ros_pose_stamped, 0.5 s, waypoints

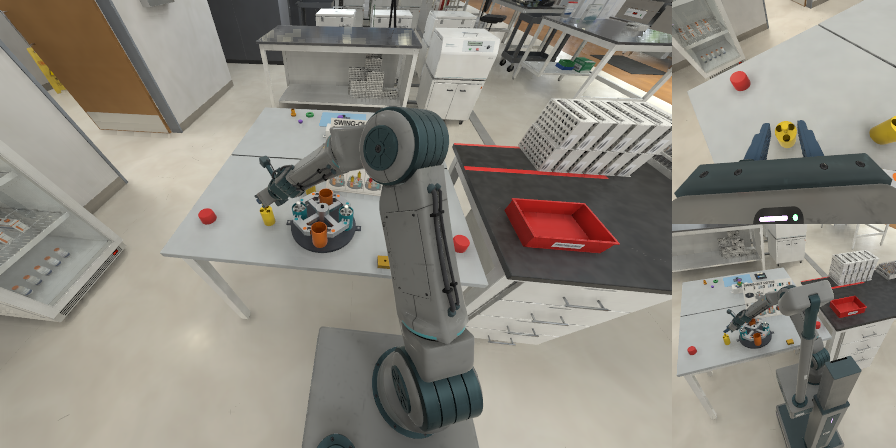R 545 464 153, 39 62 -68, 84 -54 -1, 38. Base. Head 6 50. Camera 0 160 689, 64 7 -76, 11 -99 0
pose: {position: {x: 0.5448, y: 0.4643, z: 0.1531}, orientation: {x: -0.805, y: -0.438, z: -0.351, w: 0.194}}
gripper: {position: 0.0378}
base: {forward: 0.0000, left: 0.0000, turn_left: 0.000}
head: {pan: 0.105, tilt: 0.871}

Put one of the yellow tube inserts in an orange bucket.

pose: {position: {x: 0.5448, y: 0.4734, z: 0.1517}, orientation: {x: -0.804, y: -0.432, z: -0.358, w: 0.199}}
